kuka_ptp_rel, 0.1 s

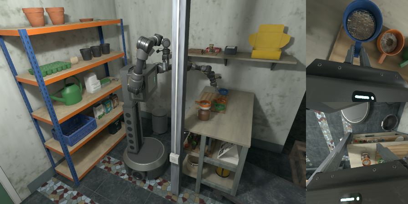R joints 161 7 -95 103 -68 69 -162, 286 -20 504, 0 0 -100, 0 100 0, 110. L joints 95 33 -126 37 -45 22 -68, 756 513 91, 42 2 -91, 6 -100 0, 17. Torso joints 717. Base. Camera 691 -1516 969, -30 83 -47, 95 32 -4

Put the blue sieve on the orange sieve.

L: PTP_REL {A1 0.45, A2 -0.25, A3 0.15, A4 0.49, A5 -0.49, A6 -0.36, A7 0.32}
L: GRIP(0.0)
